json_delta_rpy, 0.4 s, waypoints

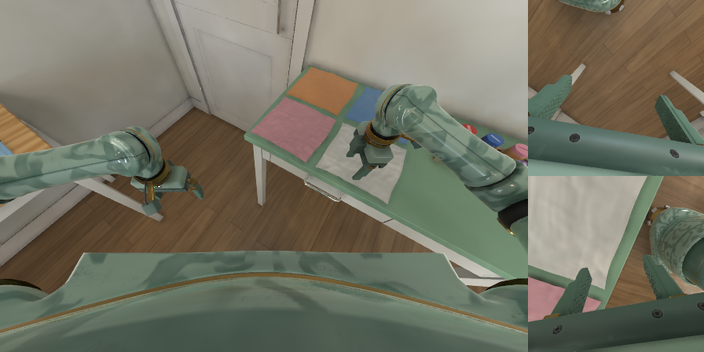R 404 -266 911, 0 0 -100, -100 0 0, 68. L 321 242 883, 0 0 -100, -1 100 0, 110. Base. Head 0 62. Camera 131 0 1353, 47 0 -88, 0 -100 0

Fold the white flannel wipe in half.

{"right": {"position": {"x": -0.1, "y": -0.3, "z": -0.1}}, "left": {"position": {"x": -0.1, "y": -0.2, "z": 0.1}, "rotation": {"roll": 0.0, "pitch": -0.1, "yaw": 0.0}}, "base": {"forward": 53.0, "left": 24.7, "turn_left": -12.6}}
